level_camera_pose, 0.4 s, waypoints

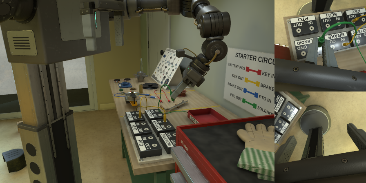R -73 34 518, 0 100 0, -43 0 -91, 110. L 130 244 750, -60 79 13, 21 0 98, 11. Base. Camera 454, -1 29 96, 100 3 0
R482509380500600500457500409110 L532561437440579513521500598011 B500500500

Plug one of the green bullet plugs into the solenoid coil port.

R481508380 L535584437422563502503500600000
